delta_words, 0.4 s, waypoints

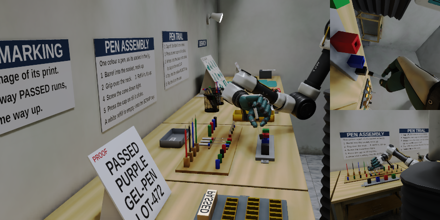R 297 285 1105, -27 42 -86, 88 -25 -40, 1, tips 16 35 124, 17 56 125, 7 45 62, -10 43 56, -22 42 51. Base. Camera 394, -1 20 98, 100 5 0

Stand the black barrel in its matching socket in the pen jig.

R right 16 down 4 near 16 tipnear 5 ccw 7 tipleft 9 close 1t501508498i501491497m500500500r500500500l501499501 B500500500
